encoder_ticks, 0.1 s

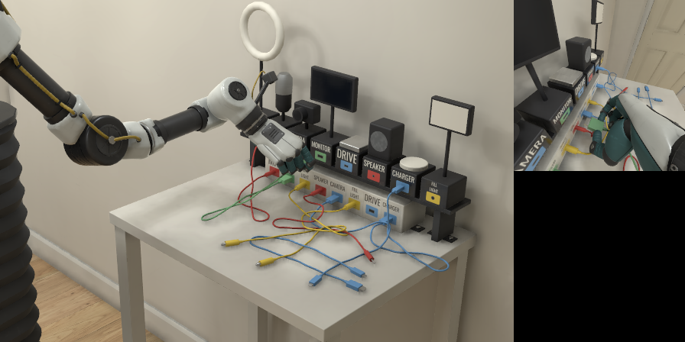R joints 28 19 64 -24 -70 109, 561 -517 93, 49 -9 -87, -19 -98 0, 8, tips 17 30 108, 19 61 109, 6 45 63, -10 43 56, -22 42 51. Torso joints 422. Base. Camera -818 -1371 809, 75 52 -41, 58 -82 1
2362,2269,2776,1774,1251,3292,8,17,30,108,19,61,109,6,45,63,-10,43,56,-22,42,51,422,0,0,2048

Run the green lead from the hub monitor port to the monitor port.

2422,2261,2680,1759,1299,3288,0,17,42,101,21,46,99,6,45,62,-10,44,55,-21,42,51,422,0,0,2048
